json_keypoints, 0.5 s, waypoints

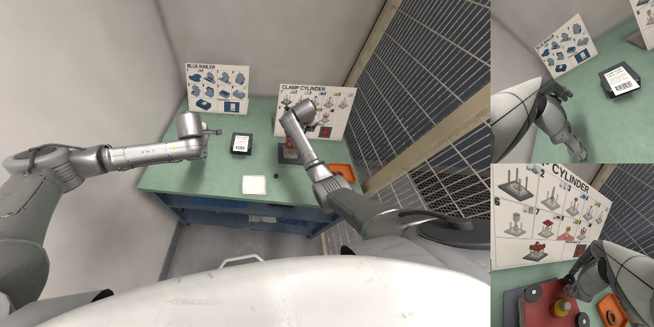R 707 -415 139, 1 2 -100, 51 -86 -1, 10, tips 15 32 135, 17 69 136, 7 47 70, -11 44 62. L 643 82 208, 0 0 -100, -100 0 0, 104, tips 9 10 133, 25 -112 135, 6 -113 135, -11 -113 131. Base. Camera 130 -11 755, 57 -9 -82, -16 -99 0
{"right": {"points": [706.5, -416.5, 259.1, 699.8, -401.8, 139.3, 714.8, -427.4, 139.0], "thumb": [15.5, 32.1, 134.6], "index": [17.0, 69.1, 135.6], "middle": [7.3, 46.8, 70.4], "ring": [-10.6, 44.5, 61.9]}, "left": {"points": [643.7, 82.1, 328.1, 581.5, 82.1, 208.2, 705.2, 82.2, 207.9], "thumb": [8.8, 9.9, 133.1], "index": [24.9, -112.5, 134.8], "middle": [6.5, -112.5, 135.3], "ring": [-11.4, -113.2, 131.3]}, "base": [0.0, 0.0, 0.000]}

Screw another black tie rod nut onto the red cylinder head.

{"right": {"points": [707.1, -414.7, 260.5, 693.9, -404.5, 140.5, 720.9, -423.9, 140.5], "thumb": [14.8, 29.4, 133.7], "index": [16.2, 72.7, 135.1], "middle": [7.2, 46.8, 71.6], "ring": [-10.6, 43.6, 64.0]}, "left": {"points": [643.0, 81.5, 328.7, 581.0, 81.6, 208.8, 704.7, 81.6, 208.6]}, "base": [0.0, 0.7, 0.001]}
